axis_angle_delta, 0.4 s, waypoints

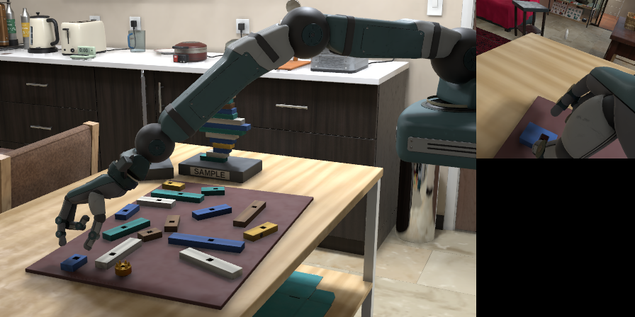R 653 527 55, -4 49 -87, 99 11 1, 24, tips 15 20 124, 15 74 125, 6 43 74. Base. Camera -113 1376 526, 43 -86 -27, -90 -44 -1

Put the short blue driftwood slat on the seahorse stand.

position: -0.2 0.5 0.2; rotation: -0.52 -0.51 0.69 32.7; gripper: 3.8; thumb: 0.0 -1.0 0.0; index: 0.0 0.9 0.0; middle: 0.0 0.0 0.0
base: 0.0 0.0 0.0
